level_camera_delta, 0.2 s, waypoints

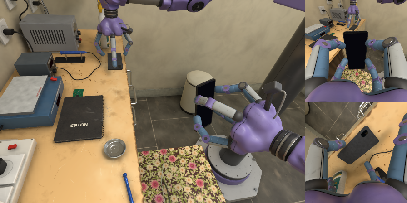R -164 463 847, 0 100 0, -98 0 -18, 92, tips 0 -56 179, 145 0 159, 0 56 179, -146 0 157. L 188 340 356, -52 28 81, 49 -68 55, 80, tips 0 51 178, 50 -8 178, 7 -49 177, -52 6 178. Camera 1264, 5 68 73, 100 -8 0

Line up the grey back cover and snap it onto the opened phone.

R499518499500499500501t500500500i502500499m500501500r500500501 L500500500500500500485t500492498i490508497m493510497r513494496
